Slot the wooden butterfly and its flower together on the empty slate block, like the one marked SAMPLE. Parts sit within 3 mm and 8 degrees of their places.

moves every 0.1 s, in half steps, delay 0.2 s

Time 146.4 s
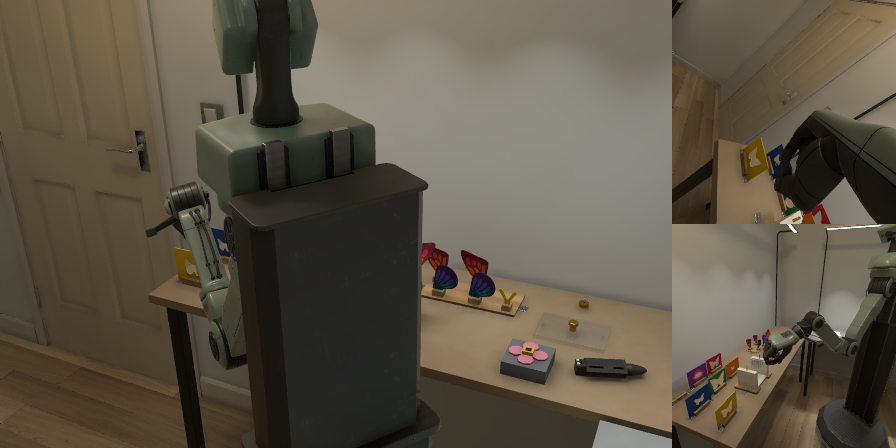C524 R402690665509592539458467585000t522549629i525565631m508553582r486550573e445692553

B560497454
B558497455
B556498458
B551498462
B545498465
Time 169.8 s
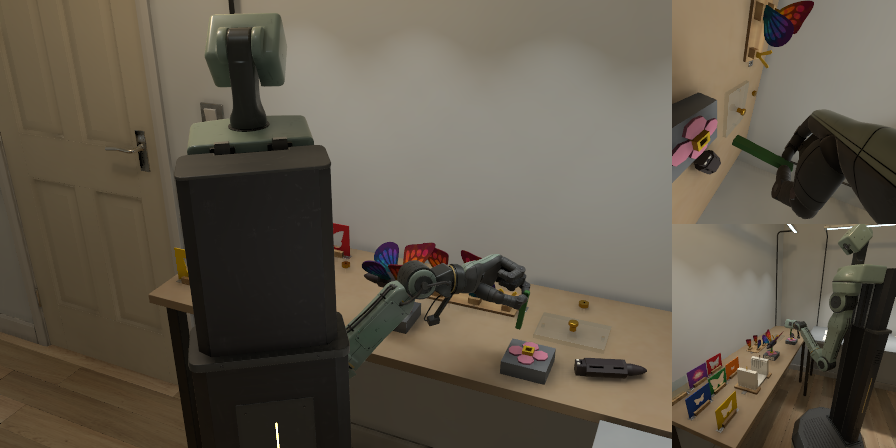C524 R600705599590519462540492591000t522541628i525567630m508553576r486551568e466732563

R503530496
R500516500
R500506500
R500502500500500500500
hold
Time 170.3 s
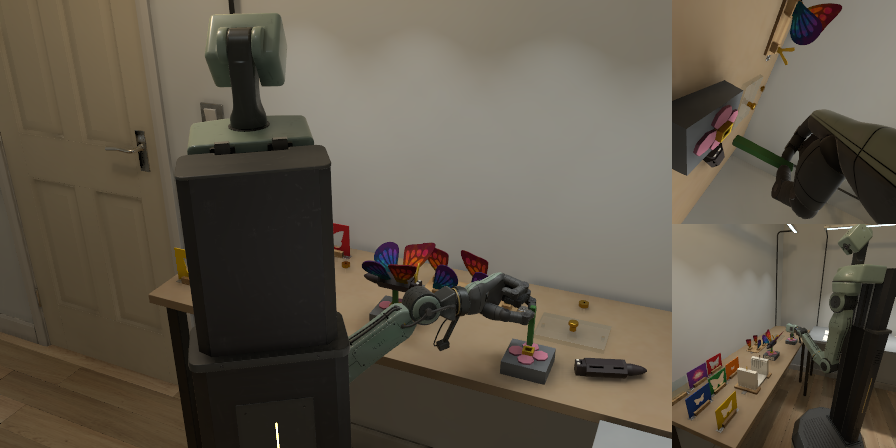C524 R601711597592513462539494592000t522541628i525567630m508553576r486551568e463732562

hold
R498504501
R499506503
R500508504
R500506504499498498500
R498508501
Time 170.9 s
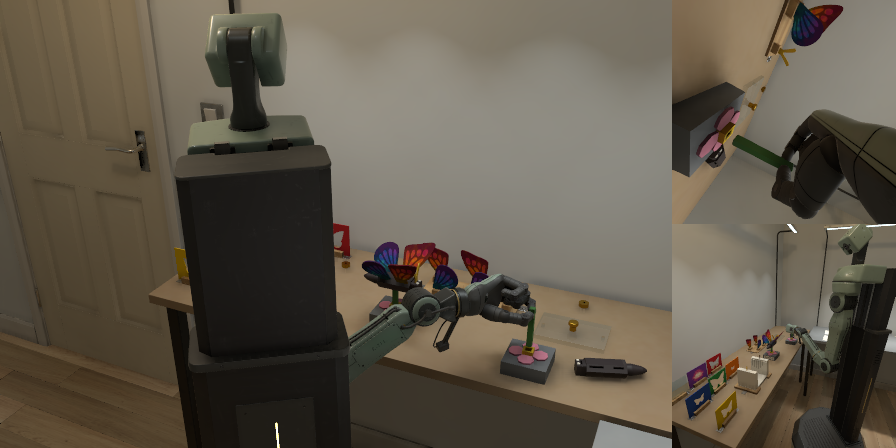C524 R601712598592513462539494592000t522541628i525567630m508553576r486551568e462732561

R499508498
R500508500
R500508500
R500508500
R500508500
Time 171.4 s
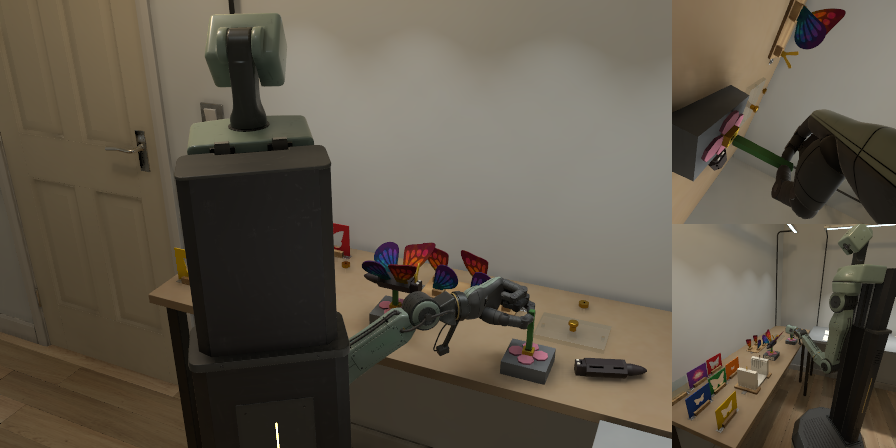C524 R601715598592512463538494592000t522541628i525567630m508553576r486551568e461732561

R500512500
R501514497
R501514497
R500510500
R500510500
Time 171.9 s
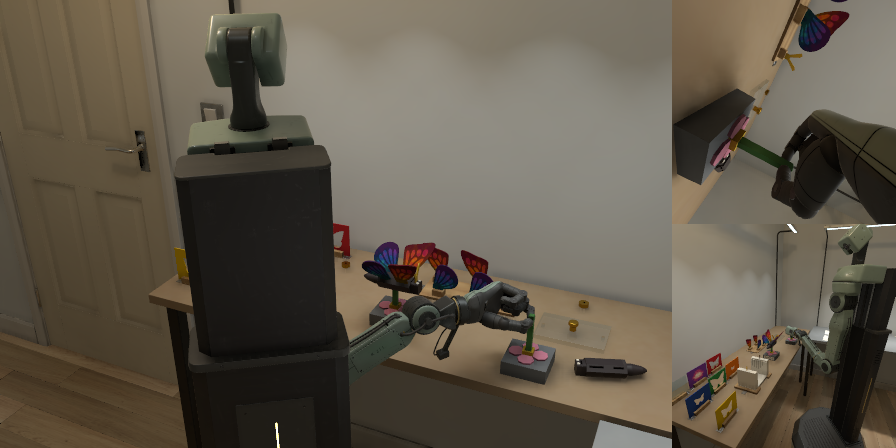C524 R601717598592512463538494592000t522541628i525567630m508553576r486551568e461732561

R500510500
R500514500
R500518500
R500522500
R500524500
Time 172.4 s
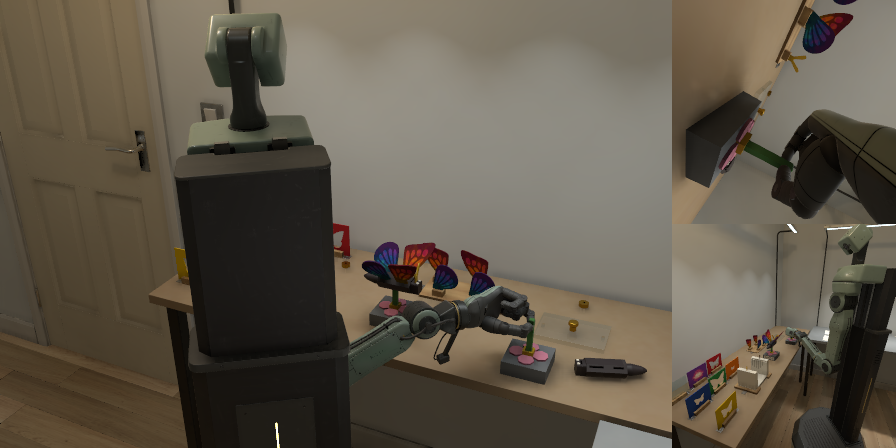C524 R601720598592512463538494592000t522541628i525567630m508553576r486551568e460732560

R500524500
R500522500
hold
hold
Rt503511496m500501499r500501500
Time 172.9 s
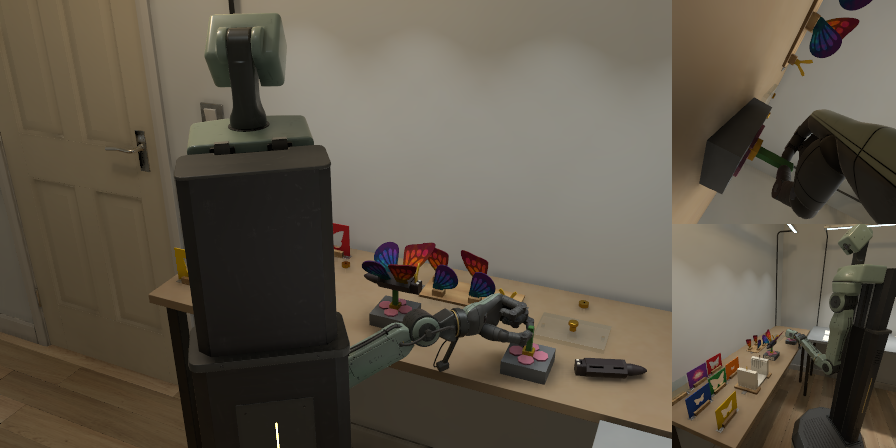C524 R601725598592512463538494592000t522541628i525567630m508553576r486551568e459732560

hold
Rt503508497i502491495
Rt501503499i501497499m500499500
Rt500499500i500500499m500499501r500499500
R500504500i500501500
Rt500499500
R500500500t500499500i500501500
Rt500496500i499503500
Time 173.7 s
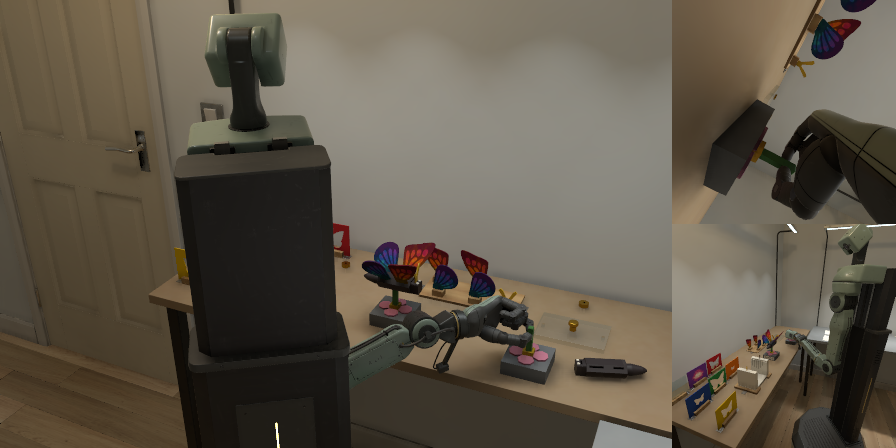C524 R601726598592512463538494592002t521540628i525569631m508553576r486551568e459732560

Rt500492500i498510499m500499504r500499503
Rt501492500i499511499m500500507r500499506
Rt501496500i499507500m500499509r500497508
R500496500t501500501m500500507r500498508
R494486501m499500506r500499506
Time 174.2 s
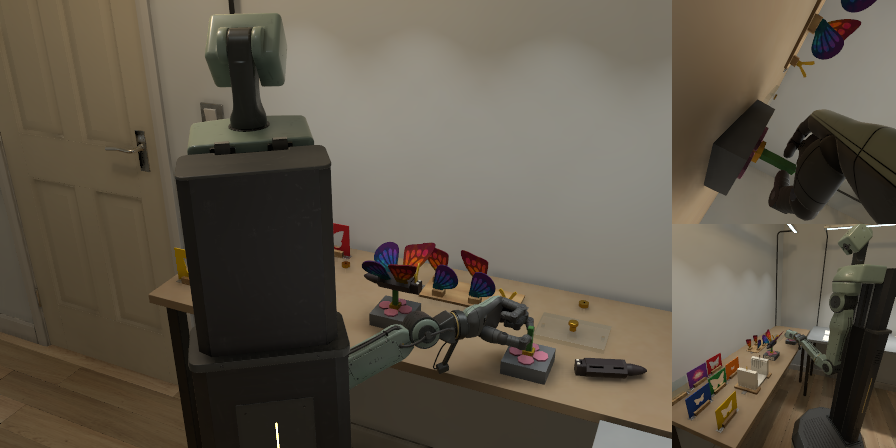C524 R601726598592512463538494592014t522532628i523578630m508553582r486550572e459732560

R487474505t500501500
R480464506t500501500r500501502
R480460506501500502500m500500501
R495460503503500510500
R515462499506498517500
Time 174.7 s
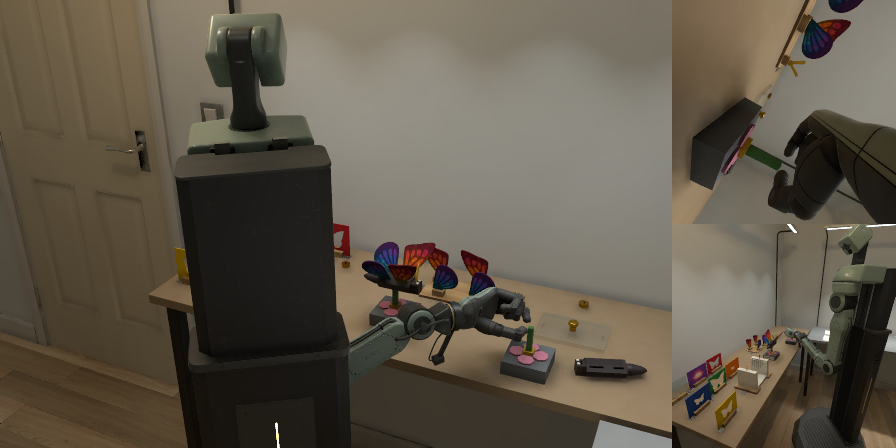C524 R598720598592512463538494592014t522533629i523579630m507552589r486548579e458732560

R545466495509496527500
R569470489512496537500
R578480485514494540500
R578492480514492540500
R576502477515490542500
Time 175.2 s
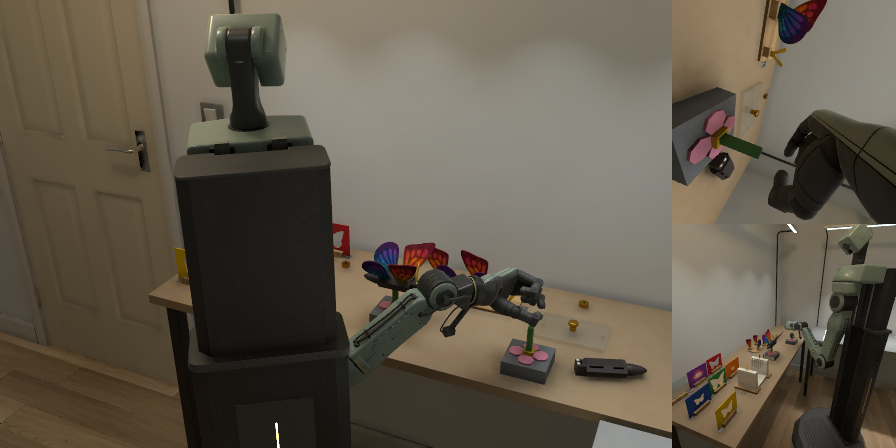C524 R608711597587536467537495593013t522533629i523579630m508552589r486549580e474731565

R571510477513486543500
R569518476511484544500
R561526478508482541500
R552532482506480538500
R542538485505482531500
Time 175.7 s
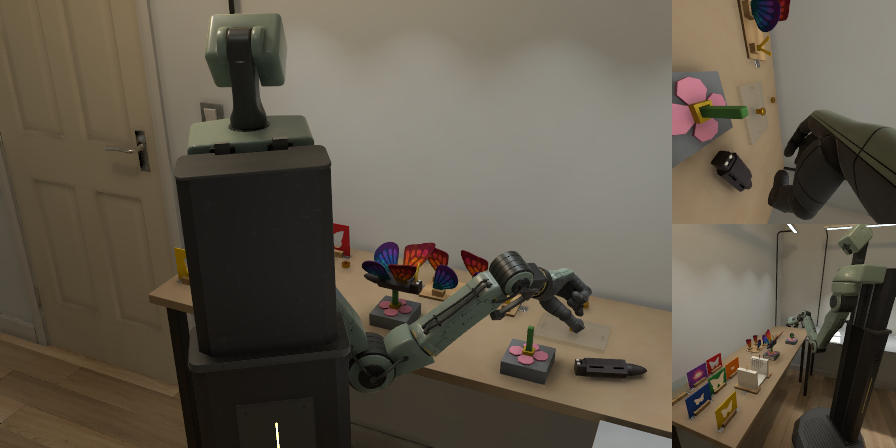C524 R629717592566573484525498597013t522533629i523579630m508552589r486549580e513715564

R533548490502486521500
R524554494500492513500
R513542495
R504526498
R500512500500500500500
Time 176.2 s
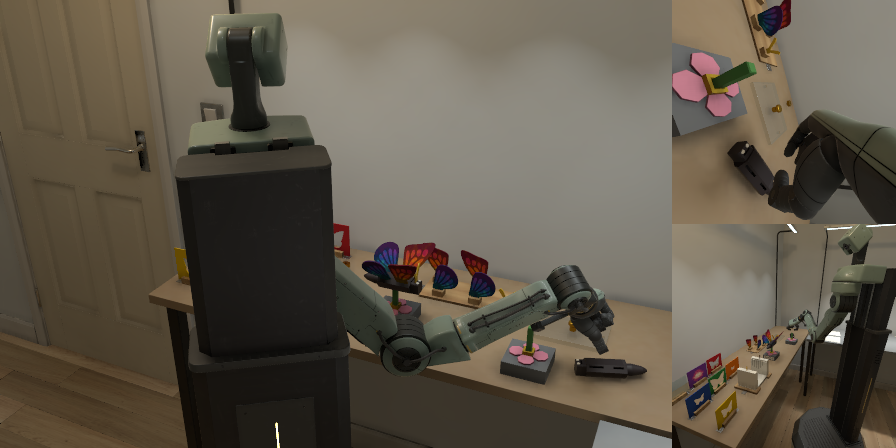C524 R637729589552585492514500599013t522533629i523579630m508552589r486549580e525706561

hold
hold
hold
Rt500498503i500503505m500500503
Rt500488513i499515515m499503520
Rt500475519i501531519m498525547
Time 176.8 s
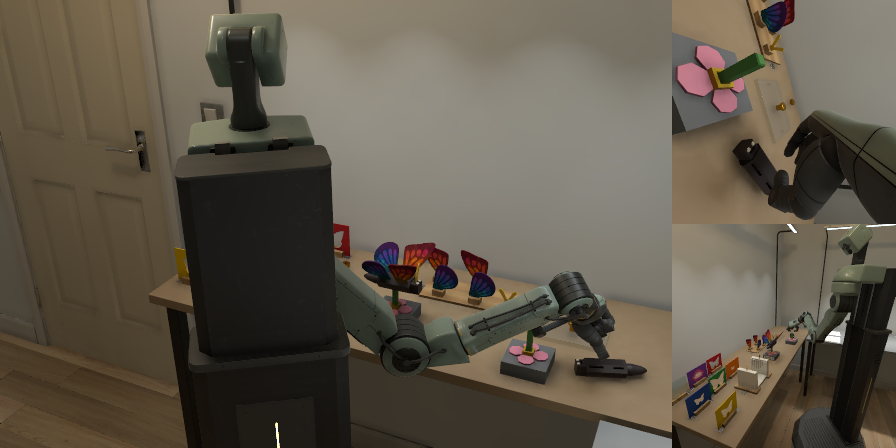C524 R637731589552585492514500599014t522533630i523580632m508552590r486549580e525706561

Rt498462515i503536513m500552553
Rt498467507i507526505m501563540
Rt498478500i507515499m502550515
Rt499491499m501527502
Rt499497499m501512499
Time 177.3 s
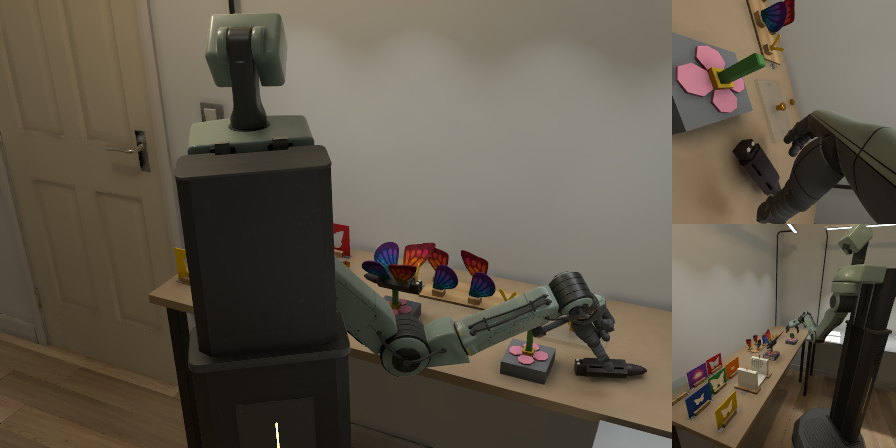C524 R637731589552585492514500599108t521490648i528622650m507614651r486549580e525706561

hold
R500504500t499503501i500496501m500496500
R502514499t500506501i500492501m500491500
R504524500t500509501i500489500m500488500
R506530499t500511500i501490499m500489500
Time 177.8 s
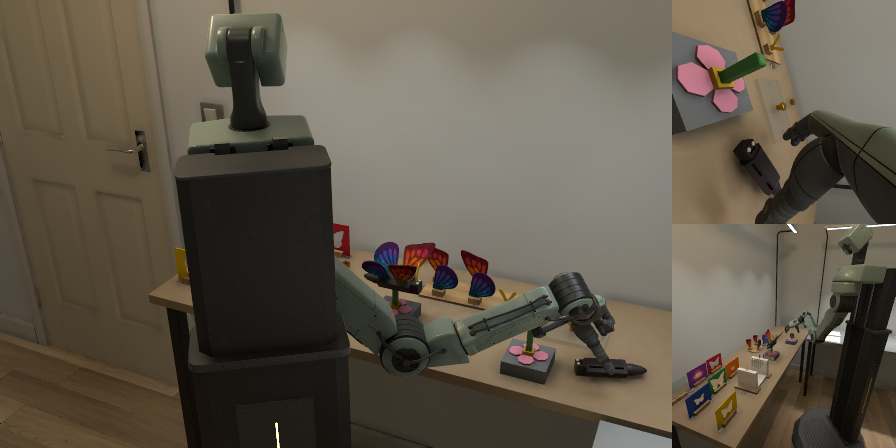C524 R637732589552585492514500599115t519489648i530622650m508623650r486549580e525706561

R506532499t500511500i501490500m500489500
R506528499t500511500i500490500m500489500
R504524500t500511500i500489500m500489500
R504518500t500510500i500496500m500495500
R502514499t500504500i500496500m500496500
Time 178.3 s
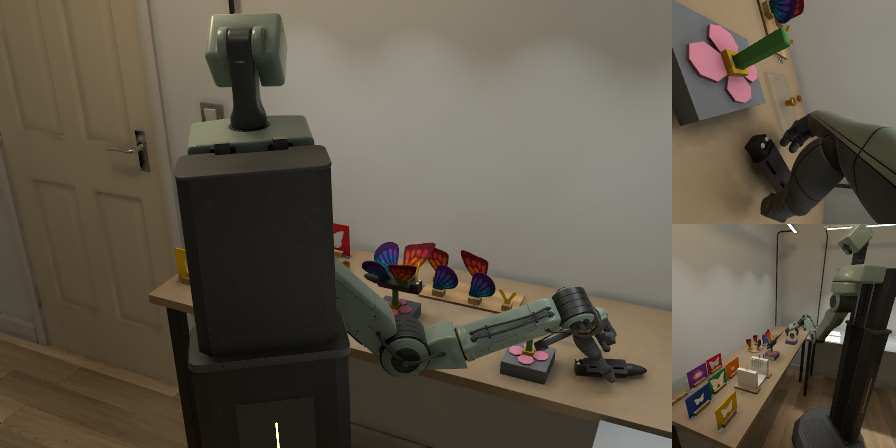C524 R639740589552585492514500599080t519505649i531605650m508605650r486549580e525707561

R502506499t500503500i500497500m500498500
Rm500497500
Rt500499500i500499500m500499500
Rt500501500i500499500m500499500
Rt500502500i500497500m500497500
Rt500505500i500495500m500495500
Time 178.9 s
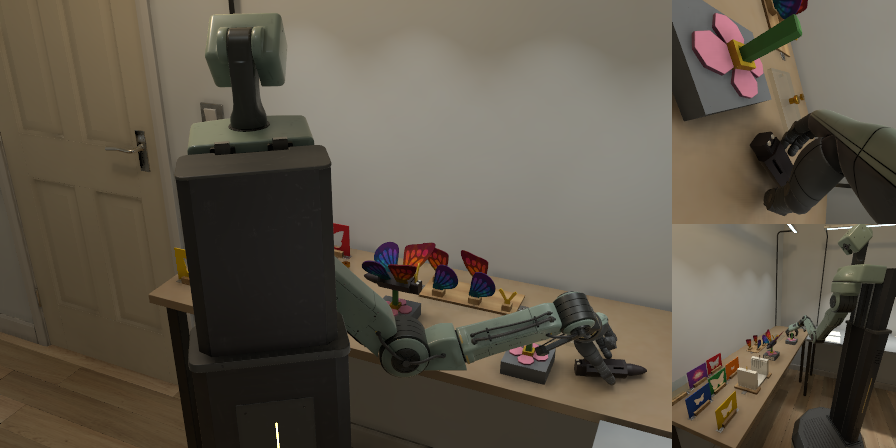C524 R639743589552585492514500599067t520513649i531598650m508599650r486549580e525707561

Rt500505500i500495500m500495500
Rt500504500i500495500m500495500
Rt500504500i500495500m500495500
Rt500504500i500495500m500495500
Rt500504500i500495500m500495500
Rt500504500i500495500m500495500
